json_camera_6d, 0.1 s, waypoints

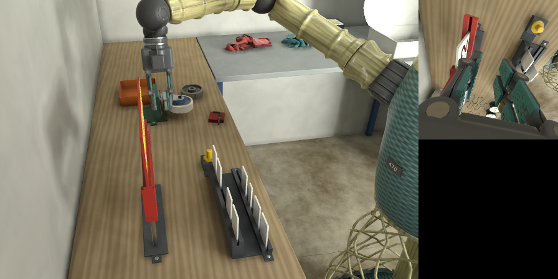R -132 -106 1063, 6 95 31, 98 -11 14, 30. Camera 762, -1 -84 -55
{"arm": {"position": [-0.132, -0.106, 1.063], "rotation": [-0.167, -0.301, 0.939, 0.984, -0.106, 0.140], "gripper": 0.030}}

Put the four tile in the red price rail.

{"arm": {"position": [-0.064, -0.072, 1.079], "rotation": [-0.166, -0.309, 0.937, 0.984, -0.114, 0.137], "gripper": 0.030}}
